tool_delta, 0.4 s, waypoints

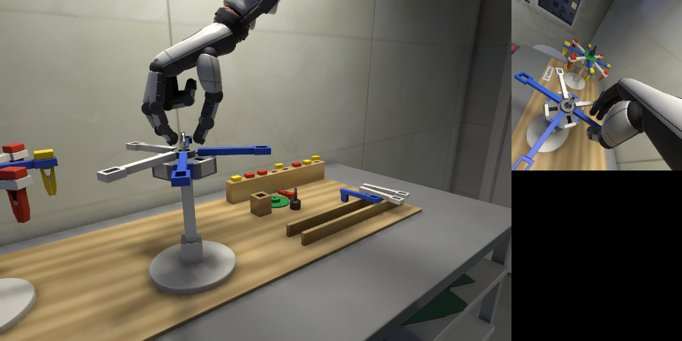R -127 97 566, -6 100 -3, -98 -6 -21, 25, tips 21 43 176, 34 90 178, 9 90 178, -14 56 89, -30 56 82. Base. Camera 329, 0 29 96, 100 2 0

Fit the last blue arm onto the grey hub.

R492470460500501497495t501504500i500499500m500498499r500501504l500500502 B500500500
